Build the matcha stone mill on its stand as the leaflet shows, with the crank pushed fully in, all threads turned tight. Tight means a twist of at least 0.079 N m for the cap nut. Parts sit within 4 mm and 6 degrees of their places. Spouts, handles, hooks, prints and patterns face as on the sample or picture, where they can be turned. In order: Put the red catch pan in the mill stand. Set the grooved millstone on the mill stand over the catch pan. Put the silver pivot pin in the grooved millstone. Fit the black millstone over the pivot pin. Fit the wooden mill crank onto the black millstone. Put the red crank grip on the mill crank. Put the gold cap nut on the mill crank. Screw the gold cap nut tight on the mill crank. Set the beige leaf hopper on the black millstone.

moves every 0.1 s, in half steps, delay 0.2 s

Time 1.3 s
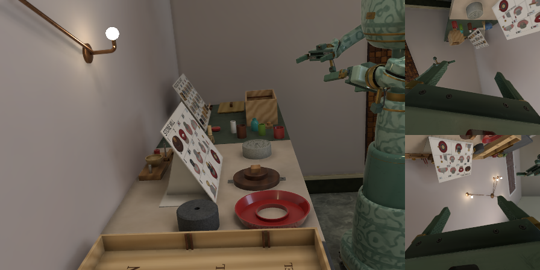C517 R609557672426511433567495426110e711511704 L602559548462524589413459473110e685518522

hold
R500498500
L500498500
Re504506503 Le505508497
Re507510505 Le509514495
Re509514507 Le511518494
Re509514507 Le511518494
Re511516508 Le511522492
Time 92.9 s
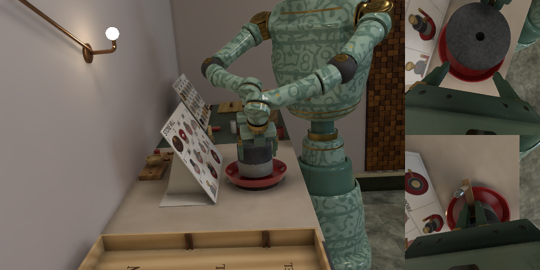C517 R537620598501599512600500491012e505553655 L536618563499590543600500501100e604550556

R500484500 L501420486e514456464
R500468500 L503404485
R500440500 L501392483
R501418502 L503394482500498500500
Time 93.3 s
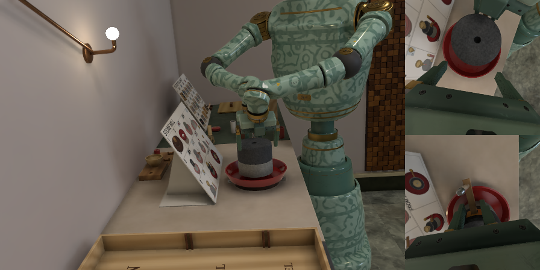C517 R537618598501599512600500491033e505552655 L536606561499591542600500501110e606545551

R502406499 L503412485
R502408499 L502434490
R500428500 L500462494
R500452503
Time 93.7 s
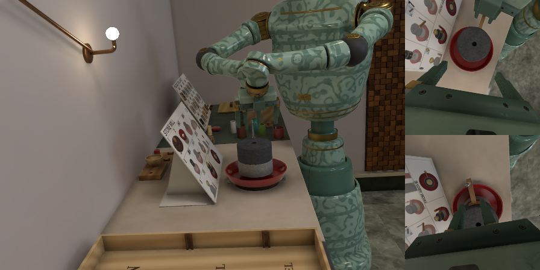C517 R537601597501599512600500491033e501543654 L536586557499591542600500502110e608535545

R501476502
hold
hold
hold
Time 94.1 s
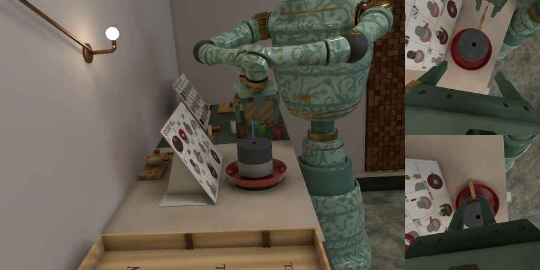C517 R537593598501599512600500491033e499535653 L536583557499591542600500502110e608532545

R493498511500506500512
R485498523499514498500
R474496538499524498500
R466496550500532497500
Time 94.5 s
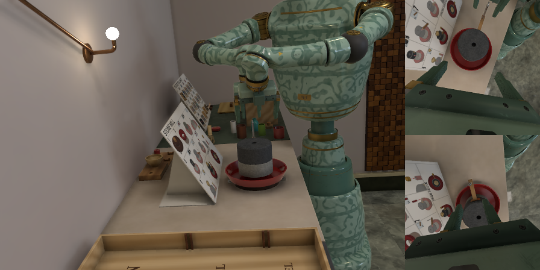C517 R536593599502599512599500488045e498535654 L536583557499591542600500502110e608532545

R463496558500536497500
R460496561499538496500
R458494562499540496500
R458494562500540497500
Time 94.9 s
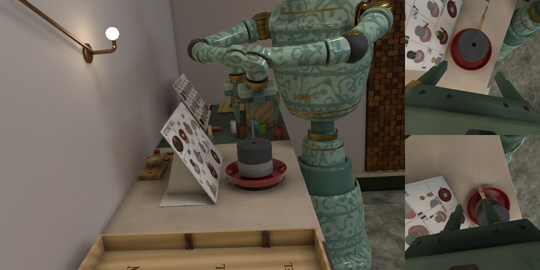C517 R529592609506599510594498465045e493533666 L536583557499591542600500502110e608532545

R460496561500540497500
R461496559500538497500
R463498555500538497500
R466500550500540497500
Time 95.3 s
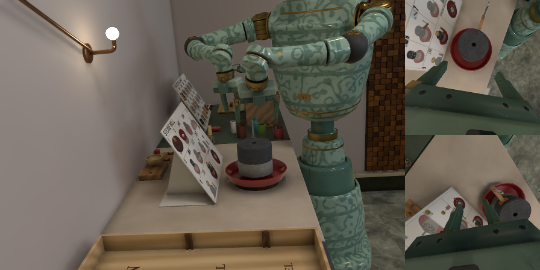C517 R520591622512599507580495440045e489531684 L536583557499591542600500502110e608532545

R468502543500540497500
R469504540500540497500
R470506539499538496500
R471506540499538496500
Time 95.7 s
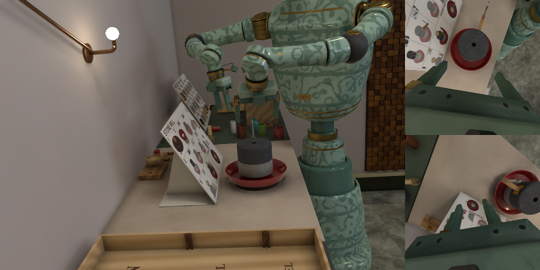C517 R513591632515599502559493420045e489530700 L536583557499591542600500502110e608532545

R473506539500540497500
R472504538500540497500
R470504539499540498500
R470506539499538498500
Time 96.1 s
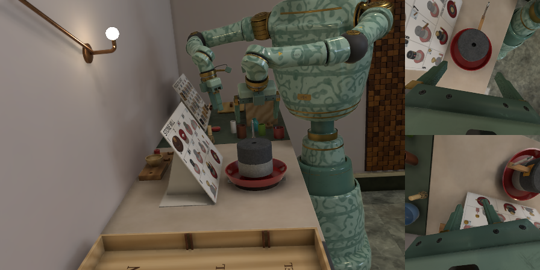C517 R507593640518598497533491406045e492528712 L536583557499591542600500502110e608532545

R472506538499538496500
R470506539499540496500
R469504537500540497500
R472504538500538497500
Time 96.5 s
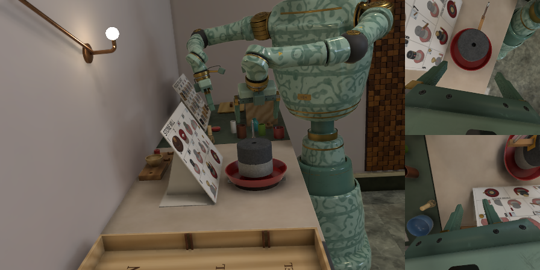C517 R500594648519598491505489401045e495526723 L536583557499591542600500502110e608532545

R470504539500538497500
R470506539499538498500
R469506537499540498500
R470506539499540496500
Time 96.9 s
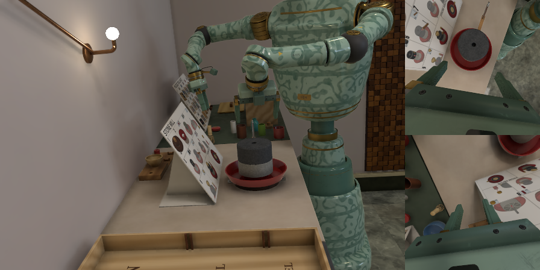C517 R493595657517597484473489404045e501522733 L536583557499591542600500502110e608532545

R469506534499538496500
R469506529500536497500
R482504518500524500500
hold
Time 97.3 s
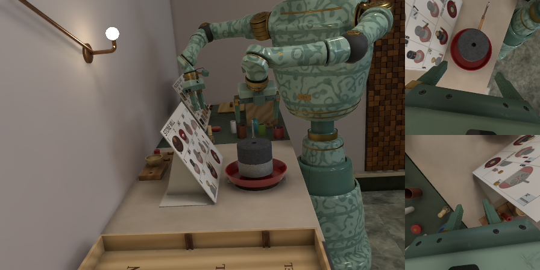C517 R486597664515597479447490416045e505519739 L536583557499591542600500502110e608532545

hold
hold
hold
hold
R484508500499516498500
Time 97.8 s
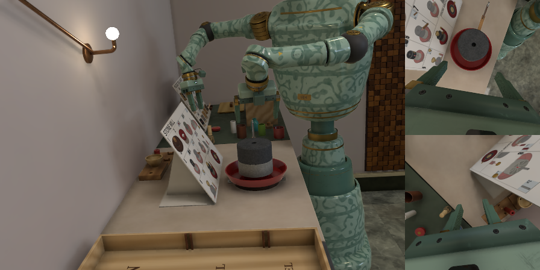C517 R486597665513597478444489418045e505519739 L536583557499591542600500502110e608532545

R467516499499532496500
R458522494499540496500
R457524487500540497500
R456524482499538498500
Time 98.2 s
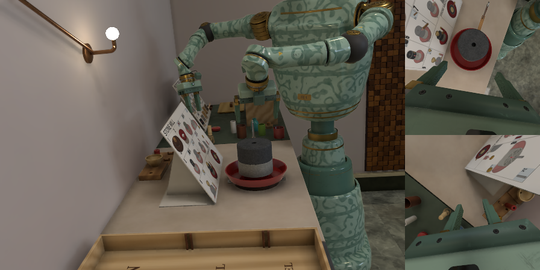C517 R481600665512596476432490427045e505520739 L536583557499591542600500502110e608532545

R456524482499540498500
R456524482499540498500
R456526482500540497500
R456526482500538497500
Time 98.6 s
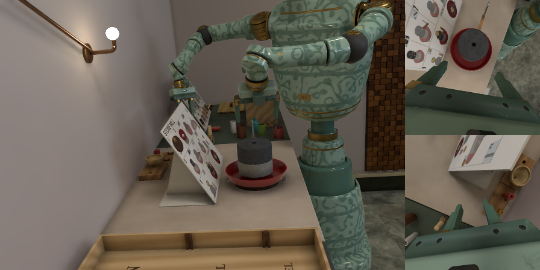C517 R472605661507596473414492450045e502523734 L536583557499591542600500502110e608532545

R457524484499538498500
R457524484499540498500
R456524482499540498500e484514466
R456526482499540498500e484512466
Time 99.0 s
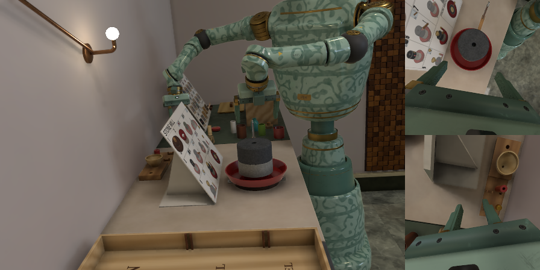C517 R463610657501596471403494476045e499527729 L536583557499591542600500502110e608532545

R454524484499540498500
R456526485500540497500
R457524484499538498500
R457526484499538498500
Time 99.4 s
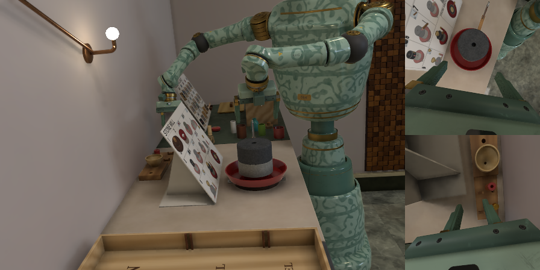C517 R453616653495596471400496505045e495530722 L536583557499591542600500502110e608532545

R457524484499540498500
R459524485500538497500
R463522487500534497500
R470516489499526498500
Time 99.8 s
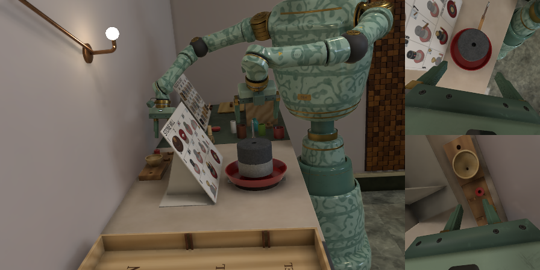C517 R444622650489596473406498533045e493534714 L536583557499591542600500502110e608532545

R478510493497518500500
R489504496498510501500
hold
hold
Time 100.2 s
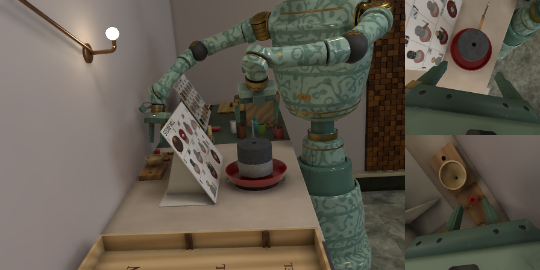C517 R438625648486596474413501549045e492538706 L536583557499591542600500502110e608532545

R500500500500500500500
hold
hold
hold
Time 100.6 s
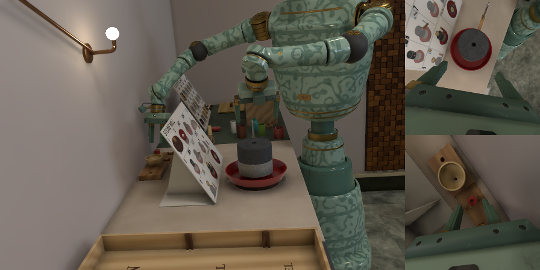C517 R438625648485596474413500549045e492538706 L536583557499591542600500502110e608532545

R502508499
R500520497
R499534493
R498542494
R499542493
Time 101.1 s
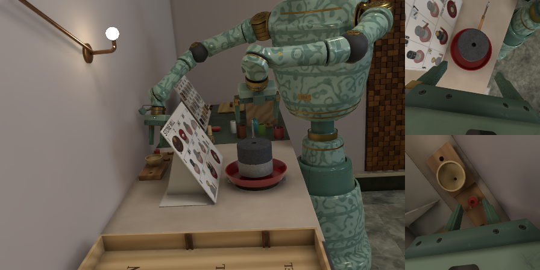C517 R438628647486596474413500549045e492539705 L536583557499591542600500502110e608532545

R499536496
R499524498
R500516500
hold
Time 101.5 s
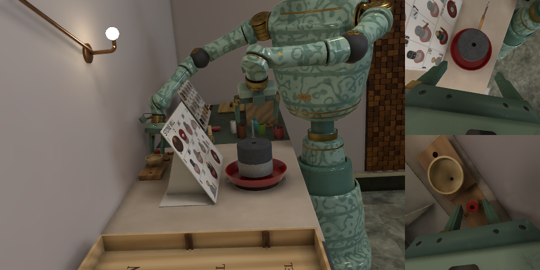C517 R437637646486596474413500549045e493545699 L536583557499591542600500502110e608532545

R500502500
hold
hold
R501498502500500500472
hold
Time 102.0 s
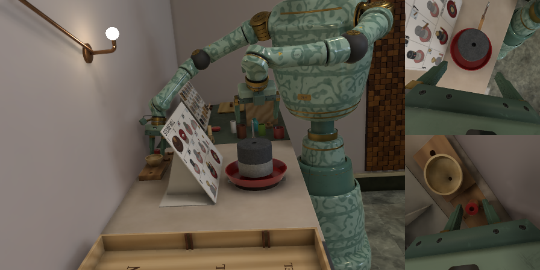C517 R437638646486596474413500549045e494547697 L536583557499591542600500502110e608532545

hold
hold
R500498500
R500490500500500500492
R500478500
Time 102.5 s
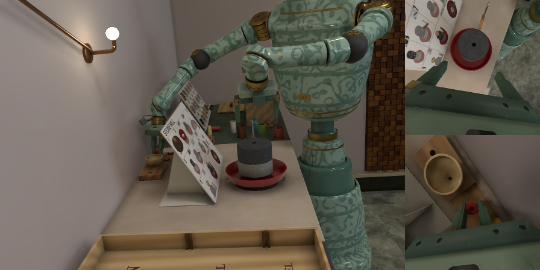C517 R437638646486596474413500549025e494547698 L536583557499591542600500502110e608532545

R501462502
R502450499
R500450500e493464519
R500458500
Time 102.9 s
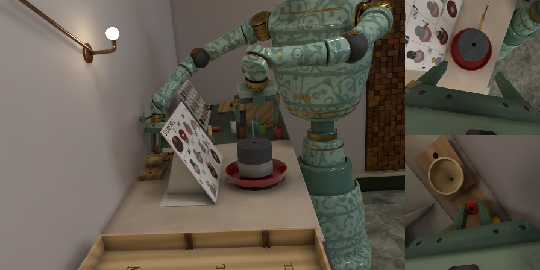C517 R437634646485596474413500549024e493544700 L536583557499591542600500502110e608532545

R502474499
hold
hold
hold
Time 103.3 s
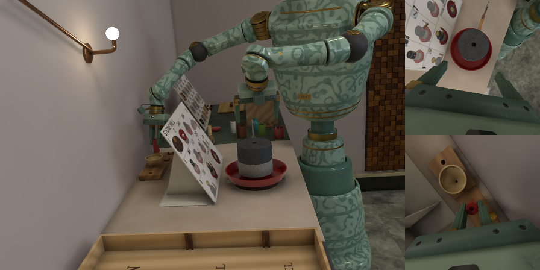C517 R437626646485596474413500549024e492538703 L536583557499591542600500502110e608532545

R523490512500496500500
R545478525500490500500
R567466538500486500500
R583458545502482499500
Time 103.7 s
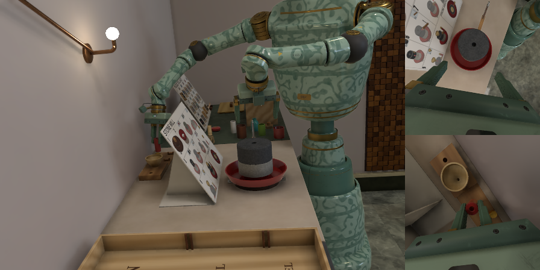C517 R440624647486596474412500548024e492538705 L536583557499591542600500502110e608532545

R593454550502480499500
R597454551500480497500
R597454551500480497500
R597454551502478499500
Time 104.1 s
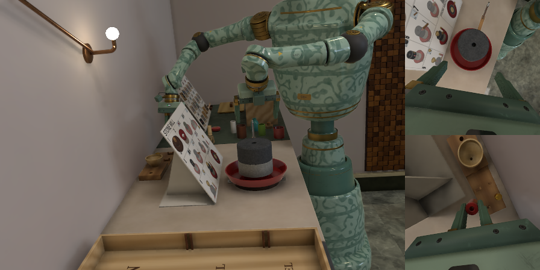C517 R457616656489596473407499536024e496529723 L536583557499591542600500502110e608532545

R595454543502478499500
R591456530500478497500
R585458501500480497500
R579460469500480500500
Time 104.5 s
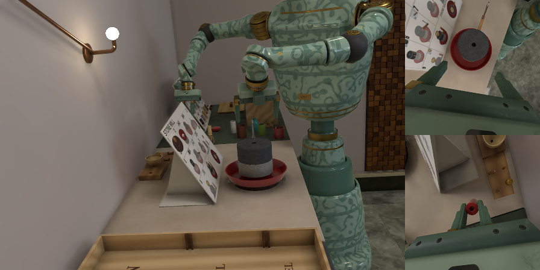C517 R476606666493596472402499522024e505521738 L536583557499591542600500502110e608532545

R570462437500480500500
R565464416500482497500
R561464405500482497500
R561464405500482500500
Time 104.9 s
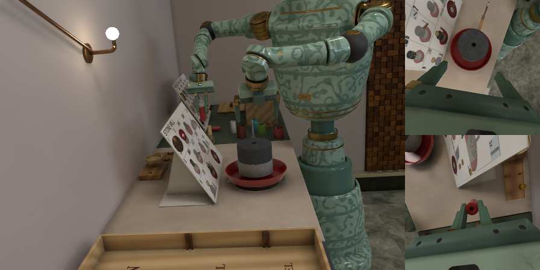C517 R492598658497596472400500508024e507518741 L536583557499591542600500502110e608532545

R560464407500482500500e452520420
R561464405500482500500e453516408
R561464405500480500500
R565468410500482500500
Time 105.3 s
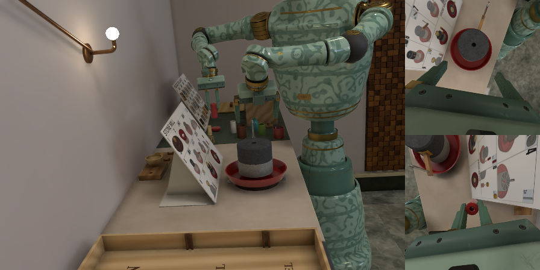C517 R504591638501596472400500495024e497524727 L536583557499591542600500502110e608532545

R570474416500482500500
R578482428499484498500
R589492437499486498500
R590498449500488500500
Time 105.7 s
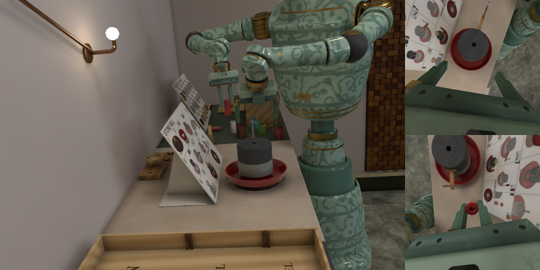C517 R518585620505596473402500482024e490527705 L536583557499591542600500502110e608532545

R580502461500490500500
R563502472499492498500
R536502487
R513500497
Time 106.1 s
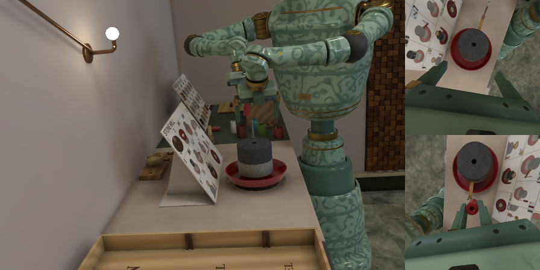C517 R536585610507596474403500474024e489530684 L536583557499591542600500502110e608532545

hold
hold
hold
hold
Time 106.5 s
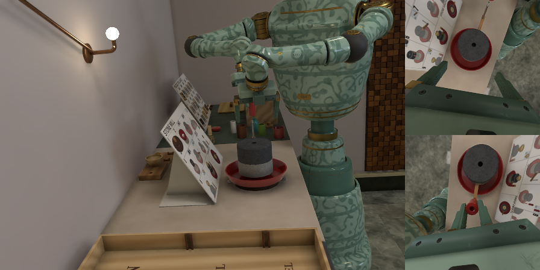C517 R539585609508596473404501473024e489530680 L536583557499591542600500502110e608532545

hold
R501504502
R501508502
R500512500
R500516500
R501522502
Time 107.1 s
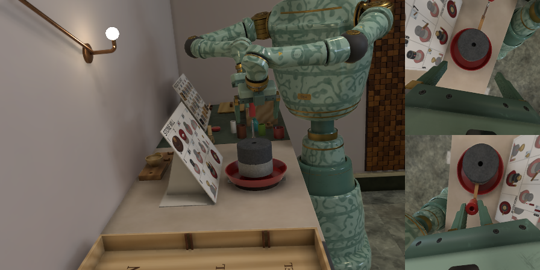C517 R539586609508596473404501473024e489531680 L536583557499591542600500502110e608532545

R500526503
R500534503
R501542502
R500552500
